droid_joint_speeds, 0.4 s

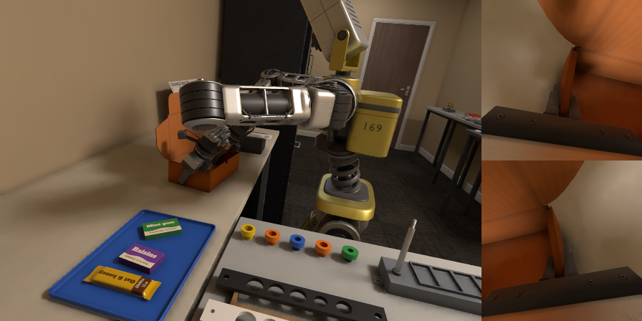R joints 93 21 -119 112 -132 69 -72, 450 -56 884, 52 -1 -85, -2 -100 0, 9. L joints 91 46 -119 120 -140 62 -89, 457 174 885, 54 -1 -84, -2 -100 0, 10. Torso joints 432. Base. Camera 8 909 1277, 31 -89 -34, -93 -36 9

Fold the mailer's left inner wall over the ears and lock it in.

[0.01, 0.00, 0.00, 0.01, 0.00, 0.01, 0.00, 1.00, 0.04, 0.02, 0.01, 0.03, 0.05, 0.02, -0.02, 0.92, -0.002, 0.000, 0.000, 0.002]
